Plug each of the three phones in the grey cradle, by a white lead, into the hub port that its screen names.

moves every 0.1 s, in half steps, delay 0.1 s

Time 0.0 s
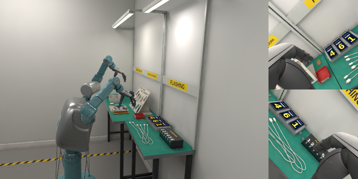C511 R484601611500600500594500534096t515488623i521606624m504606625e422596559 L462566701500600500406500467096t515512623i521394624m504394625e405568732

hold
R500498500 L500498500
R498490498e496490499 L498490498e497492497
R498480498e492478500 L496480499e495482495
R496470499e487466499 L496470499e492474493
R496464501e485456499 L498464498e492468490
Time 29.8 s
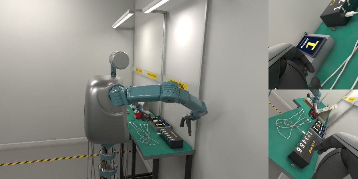C511 R584622549498599512479488597096t515488623i521606624m504606625e540546486 L529661686507600498401508514004t517467607i518439608m506456574e431609694

L488502542503462503500e503578408
L495502523502472500500e510556428
Le508526467
L502498500
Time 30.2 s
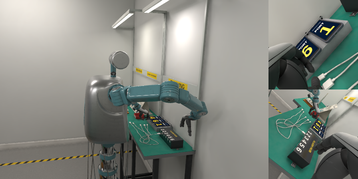C511 R584622548498599512479488597096t515488623i521606624m504606625e540546486 L526661694507600500401507491004t517467607i518439608m506456574e430623677

hold
hold
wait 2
L502500499
hold
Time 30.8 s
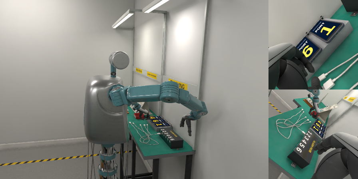C511 R584622548498599511479488597096t515488623i521606624m504606625e540546486 L527661694507600501401507492004t517467607i518439608m506456574e430624677

hold
L502522490500500502500e509516478
L504542482499500504500e517528455
L505556481e522534441
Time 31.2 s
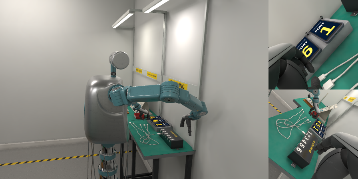C511 R584622549498599511479488597096t515488623i521606624m504606625e540546486 L527662693506600501401506492004t517467607i518439608m506456574e431625676

L506558485501502502500e523532437
L502548490e518524451
L501532496e511514470
L500518500e506508485
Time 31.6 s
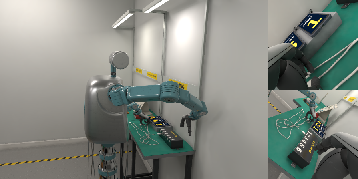C511 R584622548498599511479488597096t515488623i521606624m504606625e540546486 L528674690504600501400504493004t517467607i518439608m506456574e436632663

hold
hold
hold
Lt500496500i500505500
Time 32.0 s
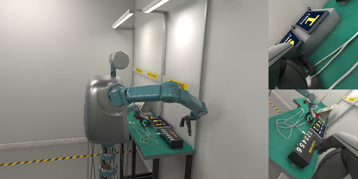C511 R584622548498599511479488597096t515488623i521606624m504606625e540546486 L528676690504600501400504493004t517467606i518439607m506456574e436632662

hold
hold
L498502500i501505500
Lt500499500i501505500
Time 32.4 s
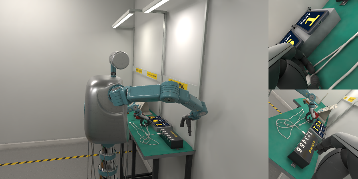C511 R584622548498599511479488597096t515488623i521606624m504606625e540546486 L528676690505600501400505493000t517463606i518443608m506456574e436632662

Lt500498500i501505500
Lt500498500i500502500
Lt500499499i500503499
Lt501495497i501507497m500500498
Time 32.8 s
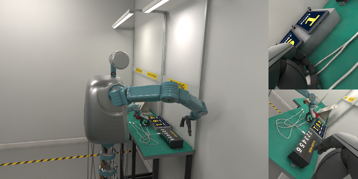C511 R584622548498599512479488597096t515488623i521606624m504606625e540546486 L528676690505600501400505492000t517462607i519446608m506456574e436632662

Lt501491495i502510494m500500497
L498492500500506500500m500500497
L499474496500518500500t501494497i501507496m500500497
L505462479500528500500t501497498i501504498m500500497
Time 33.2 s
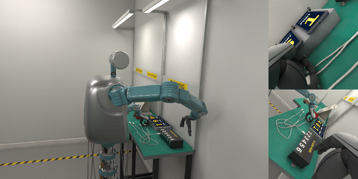C511 R584622548498599511479488597096t515488623i521606624m504606625e540546486 L528675690504600501400504496000t518462606i519448608m507456571e436631664

L512464447498532500500m500500497
L516470422498532500500m500500499
L520474406498532500500
L521478400498532500500e519504496
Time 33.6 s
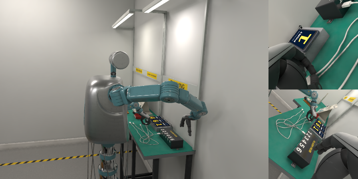C511 R584622548498599511479488597096t515488623i521606624m504606625e540546486 L530667678504600499402505519000t518462606i519448608m507456568e437631666

L521480398498532500500e524504495
L520482398498532500500e528506492
L520484398498532500500
L520488398498532500500
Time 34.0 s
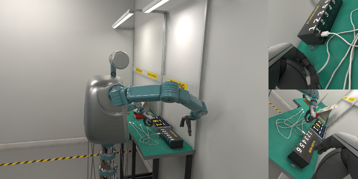C511 R584622549498599511479488597096t515488623i521606624m504606625e540546486 L534663656504600497409505541000t518462606i519448608m507456568e443632664

L521488398498532500500
L522490396498532500500
L520494398498532500500
L520498398498532500500
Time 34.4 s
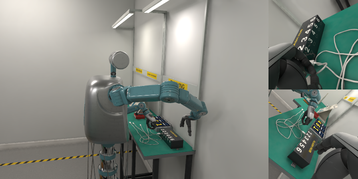C511 R584622549498599511479488597096t515488623i521606624m504606625e540546486 L539661634504600496421506561000t518462606i519448608m507456568e453634659

L522502396498532500500
L522506396498532500500e555496482
L522508396499532498500e563486504
L520512398499532498500e566482507
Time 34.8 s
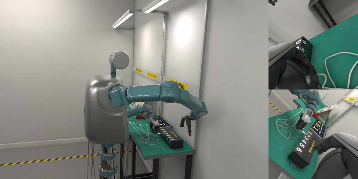C511 R584622548498599511479488597096t515488623i521606624m504606625e540546486 L543662612503600495438506578000t518462606i520448608m507456568e465633655

L519514400498532500500e571478496
L521514402496532499500t500495498i500505497e567480475
L520512406496532499500e565480460
L521514425498526500500t501494497i502506496m500500499e561478469
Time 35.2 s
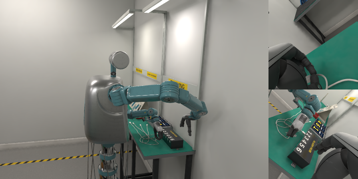C511 R584622548498599511479488597096t515488623i521606624m504606625e540546486 L547665590502600493458507591000t518462606i519448608m507456568e480629650

L530518458498516500500t501493497i502507496m500500498e551476483
L532518487498508500500
L527514500t501492496i500508495m500500498
L518510504
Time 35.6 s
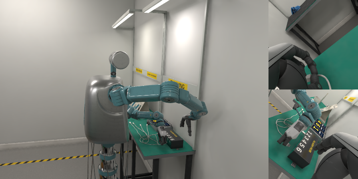C511 R584622549498599511479488597096t515488623i521606624m504606625e540546486 L553668582501600492469508595000t518461606i522449608m507456566e488625647

L508506502t501493497i500507496m500499498
Lt501494497i501506496m500499498
Lm500499498
Lt500495498i499505497
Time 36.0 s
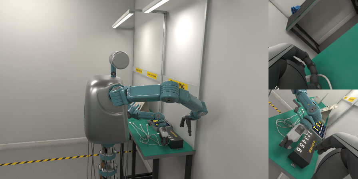C511 R584622549498599511479488597096t515488623i521606624m504606625e540546486 L555669583501600492469508595000t517461606i520448608m507455564e489624647

hold
hold
L500500502
hold
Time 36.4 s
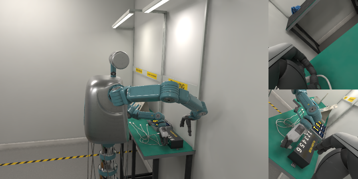C511 R584622548498599511479488597096t515488623i521606624m504606625e540546486 L555669583501600492468508595000t516461606i519448609m507455563e488624647

hold
hold
L485504494506506501500
L471508491510510500500
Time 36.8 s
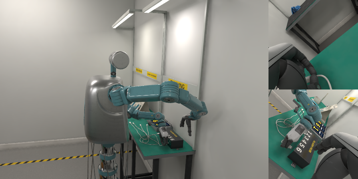C511 R584622549498599511479488597096t515488623i521606624m504606625e540546486 L554670583501600493470507595000t517461606i519448609m507455563e488625647

L467514490510512500500
L473520492508510502500
L483524494506506501500
L492522498
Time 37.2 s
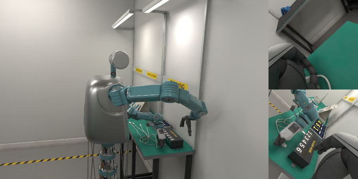C511 R584622548498599511479488597096t515488623i521606624m504606625e540546486 L548673581500600499476501597000t516461606i519448609m507455563e487625647

L498512500
L500504500
hold
hold
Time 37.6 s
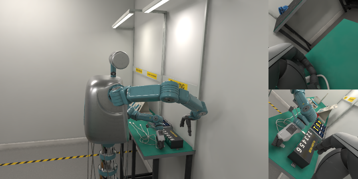C511 R584622549498599511479488597096t515488623i521606624m504606625e540546486 L548675581500600500477500597000t516461606i519448609m507455563e487626646

Lt502496498i501504497
Lt501500499i500499498m500500503
Lt501504500i499493499m500503507
Lt501505501i499492500m500503508
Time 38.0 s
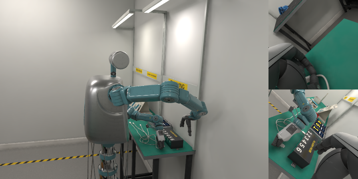C511 R584622548498599511479488597096t515488623i521606624m504606625e540546486 L548675581500600500477500597000t517462606i519445607m507456566e487626646

Lt501506501i499493500m499501507
Lt500503500
Lt500501500i500499500
Lm500499502
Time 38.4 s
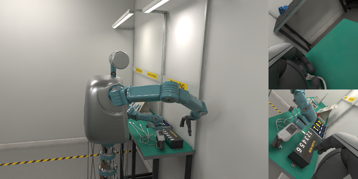C511 R584622548498599511479488597096t515488623i521606624m504606625e540546486 L548675581500600500477500597004t518467606i518439608m506457573e487626646

hold
hold
hold
L500486500500508500500
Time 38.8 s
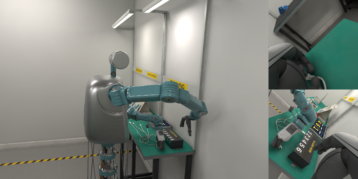C511 R584622548498599511479488597096t515488623i521606624m504606625e540546486 L548675581500600500477500597004t518467606i518439608m506456574e487626646

L500474500500518500500
L504474499500524500500
L507482497500528500500
L506488499500534500500
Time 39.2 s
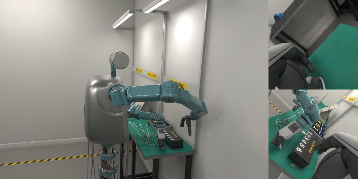C511 R584622549498599511479488597096t515488623i521606624m504606625e540546486 L548671581500600500490500599005t518467606i518439608m506456574e490624646

L506492499500536500500
L506496499500538500500
L504496499500538500500
L504498499500538502500
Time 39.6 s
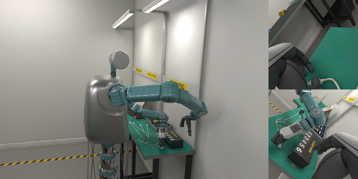C511 R584622548498599511479488597096t515488623i521606624m504606625e540546486 L550669581501600500520500598005t518467606i518439608m506456574e499617643

L504498499500534502500e537464484
L502498499500522500500
hold
hold
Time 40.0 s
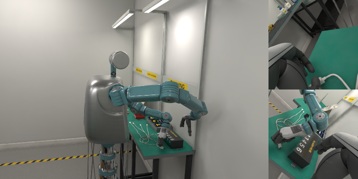C511 R584622548498599511479488597096t515488623i521606624m504606625e540546486 L550669581500600499536501593005t518467606i518439608m506456574e504612640

hold
L499506504500516500500e515482495
L499512506500530500500e527468488
L499516504500522500500e522474487
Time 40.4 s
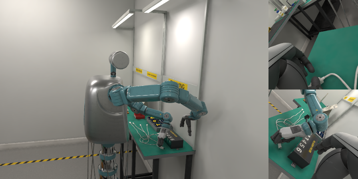C511 R584622549498599511479488597096t515488623i521606624m504606625e540546486 L550670581500600499543501590005t518467606i518439608m506456574e505611640

L498518501e508490492
L497512497e503496497
L496504493e504498501
L496500491e504498501
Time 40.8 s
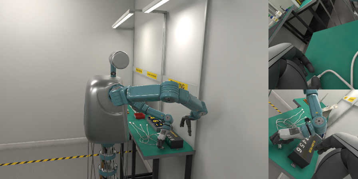C511 R584622549498599511479488597096t515488623i521606624m504606625e540546486 L549673581500600499549501587005t518467606i518439608m506456574e508607638

L494500490e504496501
L494498490e504496501
L494500490e504496501
L496504493e502498499
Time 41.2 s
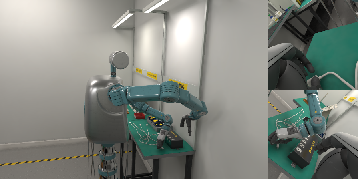C511 R584622548498599511479488597096t515488623i521606624m504606625e540546486 L548672579500600500549500587005t518467606i518439608m506456574e508607638

L495506495e502498499
L494506499e503498505
L493504503e502500511
L494504507e501500513
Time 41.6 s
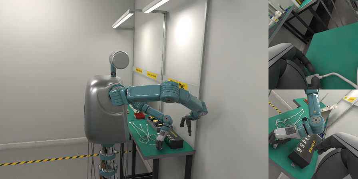C511 R584622548498599511479488597096t515488623i521606624m504606625e540546486 L547673578500600499549500587004t518467606i518439608m506456574e509606639

L494506507e502498511
L497508505e503498507
L497510503e501498502
L498512501e502498499
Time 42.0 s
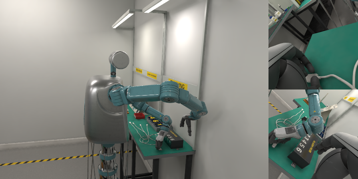C511 R584622549498599511479488597096t515488623i521606624m504606625e540546486 L546674579500600499549501587003t517466605i518439608m506456574e509605641

L498514501e503498497
L496512499t501502503e503498497
L497512497t501504504e503500497
Lt501504505
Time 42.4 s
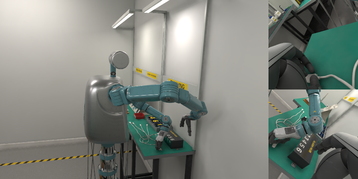C511 R584622549498599511479488597096t515488623i521606624m504606625e540546486 L546674579500600499549500587003t518465604i518439608m506456574e510604641

Lt500504505
hold
L496514501t500504506
hold
Lt500504506
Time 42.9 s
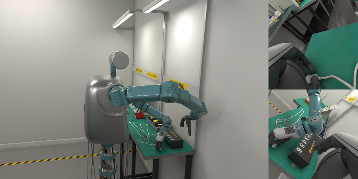C511 R584622549498599511479488597096t515488623i521606624m504606625e540546486 L546674579501600499549500587004t518466605i518439608m506456574e510604642

L498514501t500505506
L498504501501504502500
L498494501501506502500
L497486503500508500500
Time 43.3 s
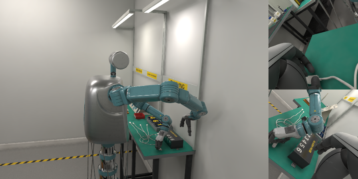C511 R584622548498599512479488597096t515488623i521606624m504606625e540546486 L546673578500600500551500586005t517467608i518439608m506456574e511603642

L498482508500510500500
L498484508500518498500t500500499
L499492504502526499500t500497496
L499498504503532497500
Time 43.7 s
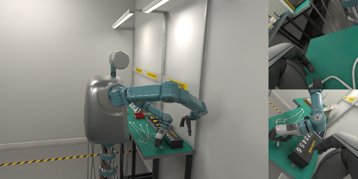C511 R584622549498599511479488597096t515488623i521606624m504606625e540546486 L545670580501600500559499581008t518470610i518439608m506456574e512602642

L499500504505534497500
L499500504505534497500t500499499
L500500502505530497500
L500500502503518497500
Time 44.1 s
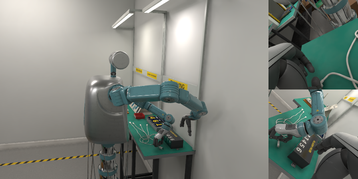C511 R584622548498599511479488597096t515488623i521606624m504606625e540546486 L545670581504600503578495562005t518467607i518439608m506456574e514598633

hold
L500500502500502500500
hold
hold
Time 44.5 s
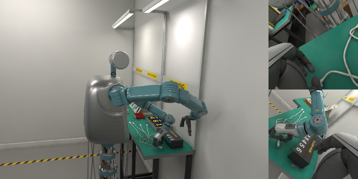C511 R584622549498599511479488597096t515488623i521606624m504606625e540546486 L545670581505600503580494559005t518467607i518439608m506456574e514598633

L509502504
L515506507
L513510505
L506512501
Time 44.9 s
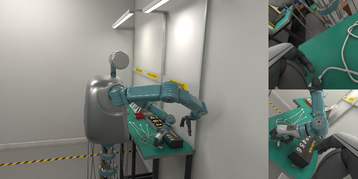C511 R584622549498599511479488597096t515488623i521606624m504606625e540546486 L547671582504600503580495559005t518467607i518439608m506456574e514598631

L499508498
L496504493
L494502492
L494502492
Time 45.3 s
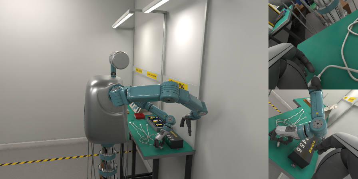C511 R584622549498599511479488597096t515488623i521606624m504606625e540546486 L547672581505600503580494559005t518467607i518439608m506456574e514598629

L494502492
L494502492
L496504493
L497506495
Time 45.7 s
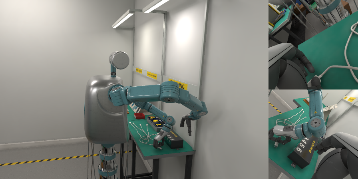C511 R584622548498599511479488597096t515488623i521606624m504606625e540546486 L546673580505600503580494559005t518467607i518439608m506456574e513598629

hold
hold
hold
L497500503
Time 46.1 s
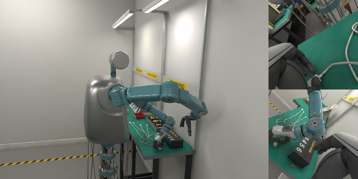C511 R584622548498599511479488597096t515488623i521606624m504606625e540546486 L545673579505600503580494559005t518467607i518439608m506456574e513599628

L494500507
L494500509
L494500509
L494502509
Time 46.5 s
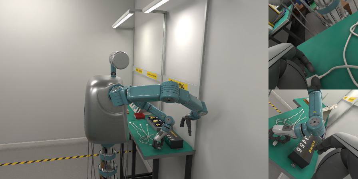C511 R584622549498599511479488597096t515488623i521606624m504606625e540546486 L544673581505600503580494559005t518467607i518439608m506456574e513599632

L494504507500500502500
L497508505497500503500
L500508502
L500508498
